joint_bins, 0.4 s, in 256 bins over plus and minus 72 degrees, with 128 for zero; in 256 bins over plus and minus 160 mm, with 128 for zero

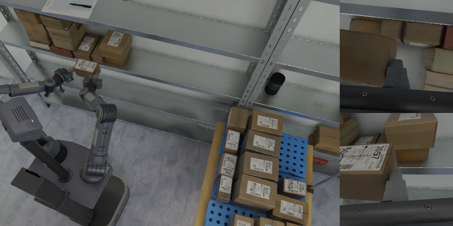R joints -22 42 21 100 51 -41 119, 592 95 1158, 89 29 -34, 29 -96 -6, 0. L joints 62 27 70 120 34 -30 -69, 575 256 1158, 94 -6 -33, 4 100 -7, 0. Torso joints 577. Base. Camera -223 -726 2583, 45 17 -87, 39 -92 2

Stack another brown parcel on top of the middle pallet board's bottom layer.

128 128 128 128 128 128 128 1 128 128 128 128 128 128 128 1 128 127 126 128
